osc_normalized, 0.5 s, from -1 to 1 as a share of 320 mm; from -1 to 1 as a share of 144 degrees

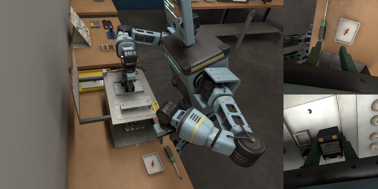R 409 -38 995, -1 0 -100, 1 100 0, 44. L 313 350 955, -14 0 -99, 99 5 -14, 42. Base. Camera 618 822 1715, -24 -71 -66, -96 27 6

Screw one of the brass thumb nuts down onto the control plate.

[0.002, 0.001, -0.007, 0.001, 0.000, 0.000, 0.39, 0.000, 0.000, 0.000, 0.000, 0.000, 0.000, 0.24, 0.000, 0.000, 0.000]
